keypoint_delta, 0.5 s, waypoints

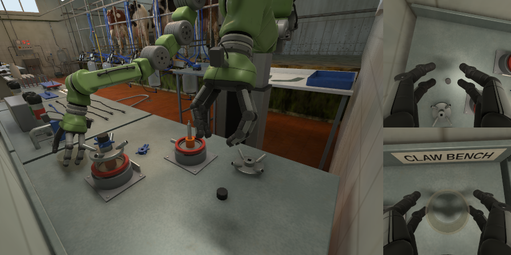R -442 337 508, -30 89 -35, -76 0 66, 103, tips 18 -60 147, 18 59 146, -18 48 147, -18 -48 147. L 46 166 306, -21 91 -35, -85 0 52, 46, tips 19 31 147, 18 -30 147, -18 -31 146, -18 31 147. Base. Camera 383, -2 44 90, 100 4 0

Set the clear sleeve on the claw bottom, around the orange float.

R500461500497500504503500498t500500500i500500500m500484499r500516499 L500500500496500502504500498i500500500m500500500r500500500 B500500500
